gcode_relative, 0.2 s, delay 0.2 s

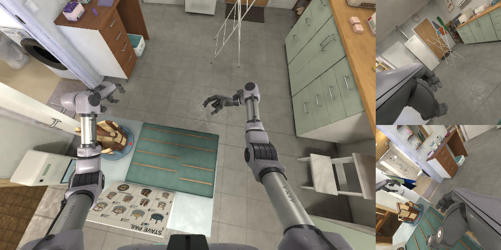R 576 -119 329, -55 78 -31, 82 43 -37, 64, tips 14 7 124, 24 86 125, 5 86 126, -11 40 66, -27 38 59. L 624 371 377, 23 -6 -97, -89 39 -23, 37, tips 15 -21 124, 23 -73 125, 5 -73 125, -11 -40 66, -27 -38 59. Base. Head 0 69. Camera 216 0 999, 36 0 -93, 0 -100 0

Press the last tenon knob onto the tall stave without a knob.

T1 G91 G1 X0.0 Y0.0 Z0.0 A0.0 B0.0 C0.0 S64.7
T2 G91 G1 X1.2 Y-3.0 Z3.1 A0.0 B0.0 C0.0 S37.2
